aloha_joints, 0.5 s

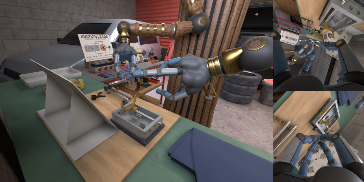R joints 72 -34 -18 123 25 -93 -54, 384 -271 187, 45 35 -82, 89 -12 44, 22, tips 0 -18 178, 20 0 178, 0 23 178, -17 0 178. L joints 45 65 -139 100 -6 13 22, 442 -56 222, -5 -88 -48, 46 41 -79, 39, tips 0 29 178, 146 0 157, 0 -29 179, -146 0 157. Torso joints 651. Base. Camera 876 114 395, -77 -48 -42, -54 84 3
[0.778, 1.129, -2.426, 1.743, -0.104, 0.220, 0.378, 0.20, 0.000, 0.029, 0.178, 0.146, 0.000, 0.157, 0.000, -0.029, 0.179, -0.146, 0.000, 0.157, 1.255, -0.600, -0.309, 2.155, 0.441, -1.629, -0.944, 0.11, 0.000, -0.018, 0.178, 0.020, 0.000, 0.178, 0.000, 0.023, 0.178, -0.017, 0.000, 0.178, 0.651, 0.000, 0.000, 0.000]

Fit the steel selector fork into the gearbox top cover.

[0.678, 1.111, -2.380, 1.807, -0.083, 0.082, 0.411, 0.20, 0.000, 0.029, 0.178, 0.145, 0.000, 0.158, 0.000, -0.029, 0.179, -0.147, 0.000, 0.157, 1.270, -0.603, -0.150, 2.089, 0.799, -1.729, -1.714, 0.03, 0.000, 0.006, 0.162, -0.014, 0.000, 0.154, 0.000, -0.014, 0.153, 0.015, 0.000, 0.155, 0.651, 0.000, 0.000, 0.000]
